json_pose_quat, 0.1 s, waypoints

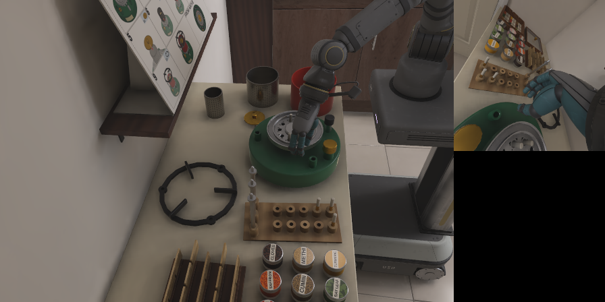R 399 379 151, 0 0 -100, 50 87 -1, 23, tips 12 22 104, 20 57 105, 6 58 105. Base. Camera 427 1001 775, 17 -68 -71, -98 -16 -9
{"arm": {"position": [0.399, 0.379, 0.151], "rotation": [0.001, -0.258, -0.966, 0.002], "gripper": 0.023, "thumb": [0.012, 0.022, 0.104], "index": [0.020, 0.057, 0.105], "middle": [0.006, 0.058, 0.105]}, "base": [0.000, 0.000, 0.000]}

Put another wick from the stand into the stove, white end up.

{"arm": {"position": [0.361, 0.459, 0.115], "rotation": [-0.001, -0.255, -0.967, -0.004], "gripper": 0.024, "thumb": [0.013, 0.021, 0.104], "middle": [0.005, 0.058, 0.105]}, "base": [0.000, -0.001, -0.001]}
